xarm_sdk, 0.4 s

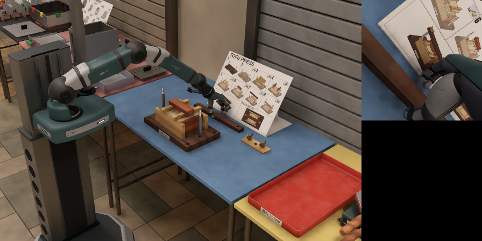R 277 704 847, 19 -2 -98, 5 100 -1, 52, tips 15 13 125, 21 80 126, 4 80 125. Base. Camera 1604 -751 1965, -64 58 -51, 67 74 -1
arm.set_servo_cartesian([276.8, 704.3, 846.6, -179.6, 11.0, 177.0])
arm.set_gripper_position(460)
arm.move_thumb(14.9, 13.4, 124.6)
arm.move_index(21.3, 80.4, 125.6)
arm.move_middle(4.0, 80.2, 125.1)
base.move(0.0, 0.0, 0.0)

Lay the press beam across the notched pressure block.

arm.set_servo_cartesian([276.8, 704.4, 838.6, -179.8, 10.9, 177.1])
arm.set_gripper_position(445)
arm.move_thumb(14.8, 15.9, 124.6)
arm.move_index(21.3, 78.0, 125.7)
arm.move_middle(3.9, 77.8, 125.1)
